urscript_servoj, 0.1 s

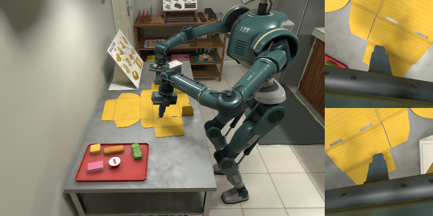R joints 65 36 -74 94 61 -86 -25, 516 -162 868, 19 0 -98, 97 -18 18, 0. L joints 65 38 -74 95 62 -84 -27, 518 171 869, 20 -2 -98, -97 -17 -19, 0. Torso joints 398. Base. Camera 561 1042 1533, -5 -81 -58, -100 8 -4
servoj([1.1347, 0.6328, -1.2907, 1.6444, 1.0733, -1.4963, -0.4297]) # right
rq_move(255) # right
servoj([1.1326, 0.6668, -1.2843, 1.6560, 1.0857, -1.4673, -0.4633]) # left
rq_move(255) # left
set_torso([0.398])
set_base([0.000, 0.000, 0.0000])

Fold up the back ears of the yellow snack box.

servoj([1.1560, 0.5872, -1.3216, 1.4370, 1.0721, -1.4213, -0.5638]) # right
servoj([1.1415, 0.6126, -1.2979, 1.4510, 1.0648, -1.4086, -0.5965]) # left
set_torso([0.397])
